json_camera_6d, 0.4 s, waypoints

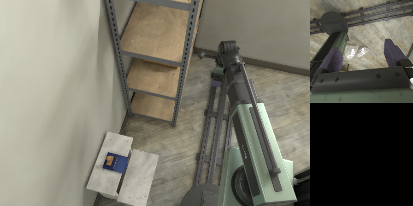R 297 -131 1169, 0 48 88, 26 -85 47, 94. Base. Camera 2129, 0 -48 -88
{"arm": {"position": [0.297, -0.131, 1.169], "rotation": [-0.967, -0.226, 0.119, 0.256, -0.846, 0.467], "gripper": 0.094}, "base": [0.000, 0.000, 0.000]}

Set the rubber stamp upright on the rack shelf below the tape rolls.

{"arm": {"position": [0.281, -0.124, 1.165], "rotation": [-0.964, -0.243, 0.107, 0.264, -0.846, 0.463], "gripper": 0.094}, "base": [0.000, 0.000, 0.000]}
